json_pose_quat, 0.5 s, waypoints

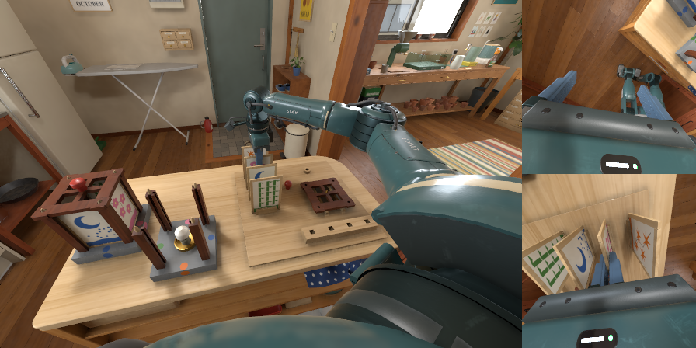R 544 -351 131, -1 -1 -100, 92 -39 -1, 4. L 352 385 342, 0 0 -100, 0 -100 0, 110. Base. Head -35 40. Camera 99 -49 526, 63 -44 -64, -57 -82 0
{"right": {"position": [0.544, -0.351, 0.131], "rotation": [0.001, 0.834, 0.552, -0.006], "gripper": 0.004}, "left": {"position": [0.352, 0.385, 0.342], "rotation": [0.000, -1.000, -0.001, 0.000], "gripper": 0.110}, "base": [0.000, 0.000, 0.000], "head": [-0.610, 0.697]}

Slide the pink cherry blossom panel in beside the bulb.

{"right": {"position": [0.545, -0.348, 0.156], "rotation": [0.000, 0.834, 0.552, -0.005], "gripper": 0.000}}
